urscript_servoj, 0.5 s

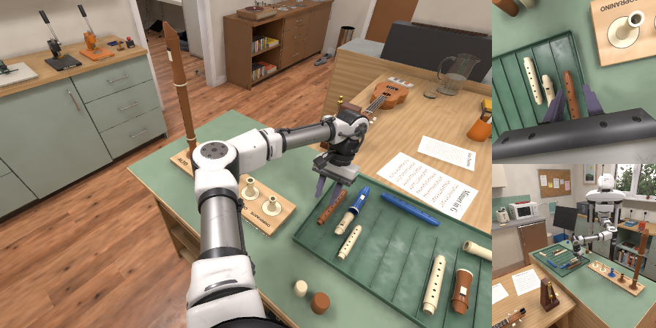R joints -18 87 91 84 -98 -101 -28, 713 -210 85, -26 12 -96, 62 78 -8, 35. Torso joints 668. Base. Camera 253 4 644, 72 3 -69, 5 -100 0
servoj([-0.3181, 1.5157, 1.5861, 1.4676, -1.7168, -1.7653, -0.4802])
rq_move(174)
set_torso([0.668])
set_base([0.000, 0.000, 0.0000])

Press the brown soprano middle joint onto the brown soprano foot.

servoj([-0.2538, 1.5251, 1.6401, 1.4721, -1.7040, -1.7904, -0.5428])
set_torso([0.671])
